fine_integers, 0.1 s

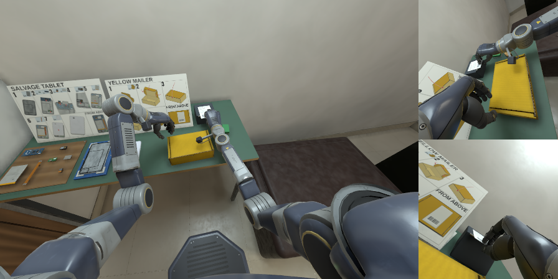R 726 -116 82, 80 6 -60, 60 5 80, 1, tips 15 37 125, 21 53 126, 4 54 126, -13 50 122, -28 51 110. L 577 100 139, 0 0 -100, -57 82 0, 29, tips 15 -25 124, 21 -69 125, 4 -69 125, -13 -70 122, -28 -72 109. Base. Camera 110 -14 616, 64 -12 -76, -18 -98 0
72609,-11640,8230,16068,17426,8701,131,1483,3705,12511,2082,5288,12565,377,5384,12585,-1293,5020,12191,-2818,5139,10966,57724,10011,13863,-9436,29937,-50,2913,1532,-2498,12390,2091,-6880,12514,366,-6942,12511,-1274,-6977,12184,-2759,-7188,10920,0,0,0

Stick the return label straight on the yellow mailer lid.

72725,-11636,8233,16086,17432,8696,0,1790,6020,11515,1987,4071,12109,438,4714,12256,-1189,4670,12032,-2785,4898,10948,57740,10023,13855,-9437,29940,-45,2953,1544,-2464,12396,2089,-6901,12518,370,-6962,12484,-1249,-6988,12149,-2766,-7181,10923,22,-14,0
